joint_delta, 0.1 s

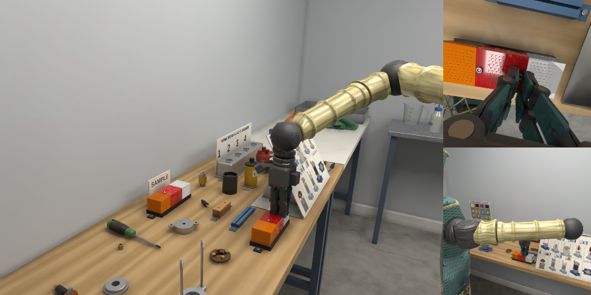R joints 93 64 67 125 79 73 68, 573 -286 935, 0 0 -100, -10 -100 0, 8. Torso joints 770. Camera 284 647 1435, 45 -84 -31, -88 -48 3

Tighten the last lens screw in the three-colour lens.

R496492504496501499749498
